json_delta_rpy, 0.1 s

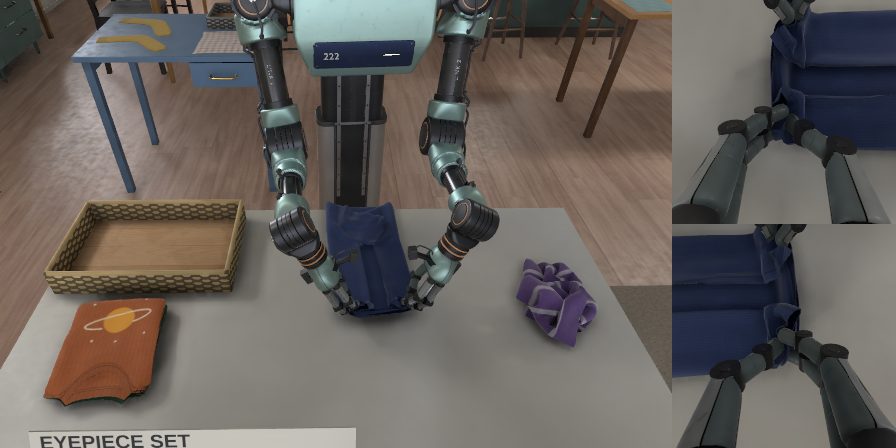R 528 -64 52, 9 47 -88, 99 0 10, 0, tips 0 -9 146, 12 2 147, -12 6 147. L 528 70 52, 9 -47 -88, -99 0 -10, 0, tips 0 8 146, 12 -3 147, -12 -7 148. Base. Camera 1198 -145 872, -75 6 -66, 8 100 0

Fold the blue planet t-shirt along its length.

{"right": {"position": {"x": -3.6, "y": 0.2, "z": 4.4}, "rotation": {"roll": 0.6, "pitch": -0.2, "yaw": 0.2}}, "left": {"position": {"x": -3.6, "y": 0.1, "z": 4.0}, "rotation": {"roll": -0.7, "pitch": -0.3, "yaw": -0.2}}}
